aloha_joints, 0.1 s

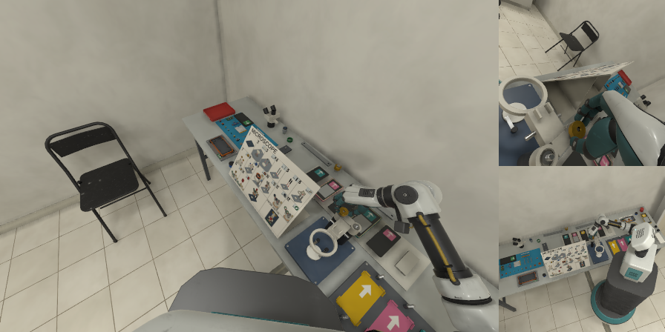R joints 2 44 112 75 -79 -48, 402 -298 191, 6 3 -100, 42 91 5, 24, tips 15 24 125, 24 64 125, 6 63 126, -10 43 56, -22 42 51. Torso joints 444. Base. Camera 68 3 783, 65 7 -76, 10 -99 0
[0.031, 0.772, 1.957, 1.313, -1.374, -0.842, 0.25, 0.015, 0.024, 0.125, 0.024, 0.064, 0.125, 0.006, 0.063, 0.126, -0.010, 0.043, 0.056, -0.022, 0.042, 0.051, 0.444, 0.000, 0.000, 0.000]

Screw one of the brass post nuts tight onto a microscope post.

[0.029, 0.763, 1.950, 1.306, -1.374, -0.852, 0.10, 0.016, 0.038, 0.122, 0.023, 0.057, 0.124, 0.005, 0.057, 0.123, -0.010, 0.043, 0.056, -0.022, 0.042, 0.051, 0.444, 0.000, 0.000, 0.000]
